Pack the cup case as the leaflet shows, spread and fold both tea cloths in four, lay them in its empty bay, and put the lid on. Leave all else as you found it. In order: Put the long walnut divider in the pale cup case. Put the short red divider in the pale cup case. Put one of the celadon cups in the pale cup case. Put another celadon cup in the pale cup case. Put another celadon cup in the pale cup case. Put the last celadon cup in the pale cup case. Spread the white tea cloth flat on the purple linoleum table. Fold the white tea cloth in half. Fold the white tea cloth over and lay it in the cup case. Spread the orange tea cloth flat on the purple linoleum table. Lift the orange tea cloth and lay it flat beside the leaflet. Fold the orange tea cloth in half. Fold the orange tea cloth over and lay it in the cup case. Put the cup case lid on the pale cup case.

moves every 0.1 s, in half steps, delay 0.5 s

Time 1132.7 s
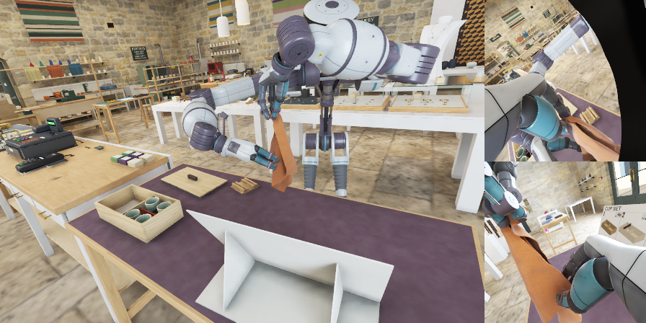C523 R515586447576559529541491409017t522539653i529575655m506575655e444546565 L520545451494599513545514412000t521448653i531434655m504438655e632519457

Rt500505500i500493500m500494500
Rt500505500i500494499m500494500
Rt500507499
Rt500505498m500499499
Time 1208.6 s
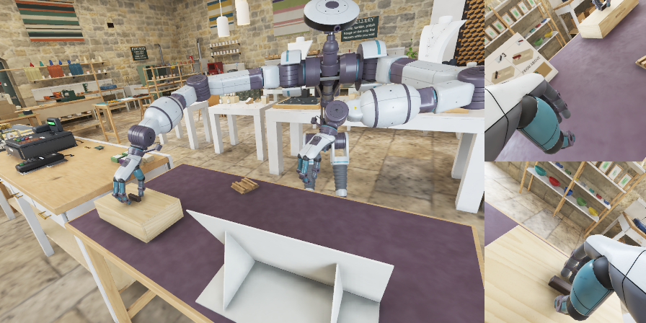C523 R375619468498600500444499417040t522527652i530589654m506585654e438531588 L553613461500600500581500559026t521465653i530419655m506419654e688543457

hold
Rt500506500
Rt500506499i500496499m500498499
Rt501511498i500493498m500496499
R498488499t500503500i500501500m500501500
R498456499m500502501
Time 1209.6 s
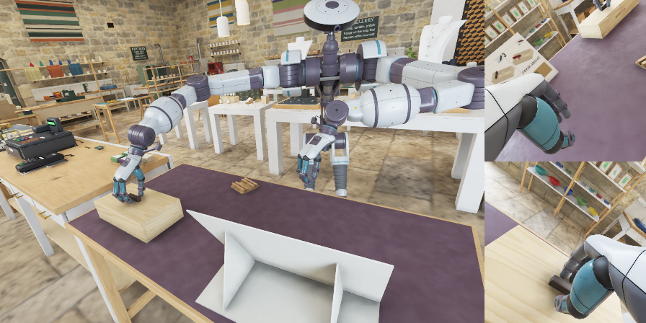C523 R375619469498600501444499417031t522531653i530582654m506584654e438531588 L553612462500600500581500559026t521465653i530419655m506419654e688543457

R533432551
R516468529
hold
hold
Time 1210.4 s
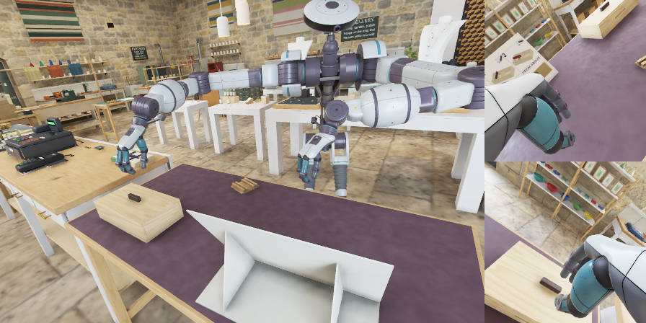C523 R382592479497600499444498417034t522531653i530585655m506586655e438527607 L553612462500600500581500559026t521465653i530419655m506419654e688543457

R501496504
hold
hold
hold
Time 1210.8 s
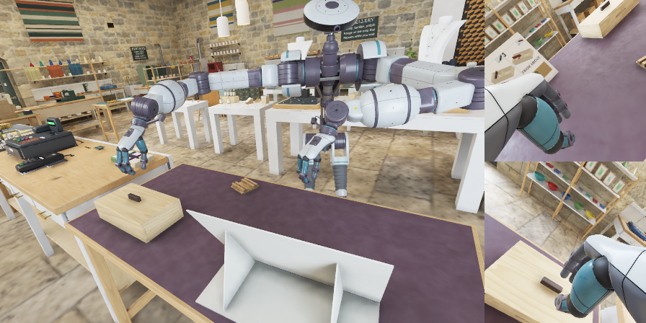C523 R382592478498600500444499417034t522531653i530585655m506586655e438527606 L553613461500600500581500559026t521465653i530419655m506419654e688543457

hold
hold
hold
hold
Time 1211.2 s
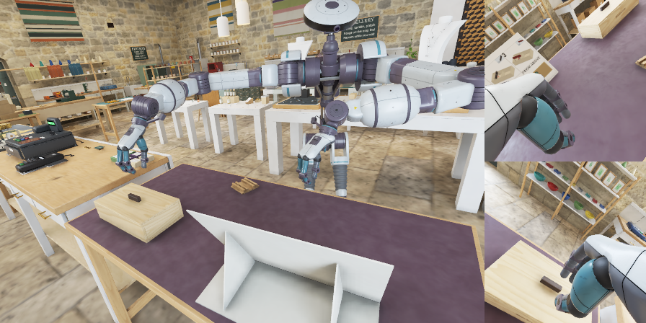C523 R382592479498600500444499417034t522531653i530585655m506586655e438527607 L553612461500600500581500559026t521465653i530419655m506419654e688543457

hold
hold
hold
hold
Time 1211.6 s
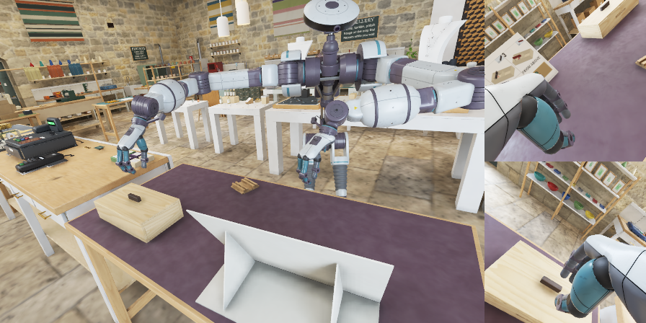C523 R382592479498600500444499417034t522531653i530585655m506586655e438527607 L553612461500600500581500559026t521465653i530419655m506419654e688543457

hold
hold
hold
hold
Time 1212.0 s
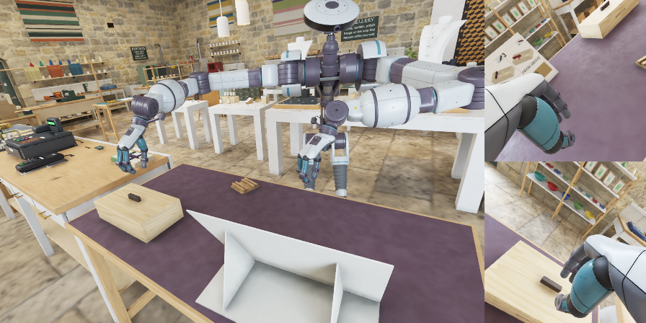C523 R382592479498600500444499417034t522531653i530585655m506586655e438527607 L553612461500600500581500559026t521465653i530419655m506419654e688543457

done
